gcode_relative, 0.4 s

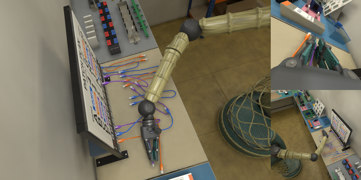R 955 -68 855, 33 86 -38, 93 -25 26, 10. Base. Camera 981 39 1757, -11 -46 -88, -89 43 -12

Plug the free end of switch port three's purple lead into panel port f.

G91 G1 X-0.4 Y-0.5 Z4.3 A0.0 B0.0 C0.0 S0.0
